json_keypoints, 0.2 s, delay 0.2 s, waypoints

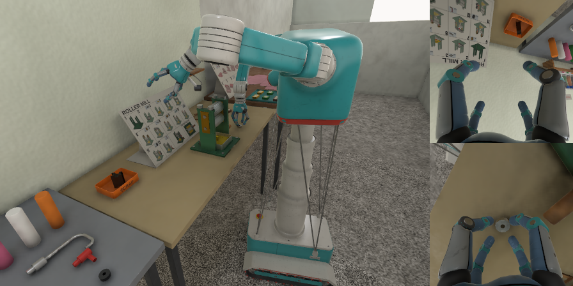R 320 -246 34, 1 1 -100, 94 -34 0, 40, tips 0 -26 123, 27 0 123, 0 26 123, -27 0 123. L 545 237 382, 77 10 -63, -53 66 -54, 96, tips 0 55 123, 55 0 123, 0 -55 123, -55 0 123. Base. Camera 152 1015 619, 22 -84 -49, -97 -22 -6
{"right": {"points": [319.1, -247.1, 154.1, 291.9, -236.0, 34.0, 348.0, -256.1, 34.2], "thumb": [0.0, -26.5, 122.6], "index": [26.9, 0.0, 122.9], "middle": [0.0, 26.5, 122.7], "ring": [-26.7, 0.0, 122.6]}, "left": {"points": [452.9, 225.5, 457.4, 514.7, 275.3, 350.3, 575.9, 199.1, 413.1], "thumb": [0.0, 54.7, 123.3], "index": [55.1, 0.0, 123.0], "middle": [0.0, -55.0, 123.5], "ring": [-54.7, 0.0, 123.3]}, "base": [0.0, 0.0, 0.000]}

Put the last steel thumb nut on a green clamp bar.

{"right": {"points": [321.1, -246.7, 136.1, 297.1, -236.7, 16.0, 346.7, -254.5, 16.2], "thumb": [0.0, -26.2, 123.4], "index": [24.5, 0.0, 123.4], "middle": [0.0, 25.6, 123.2], "ring": [-25.9, 0.0, 123.1]}, "left": {"points": [452.7, 224.6, 457.1, 514.4, 274.6, 349.9, 575.7, 198.2, 412.9], "thumb": [0.0, 55.4, 123.3], "index": [55.4, 0.0, 123.1], "ring": [-55.8, 0.0, 123.1]}, "base": [0.0, 0.0, -0.001]}
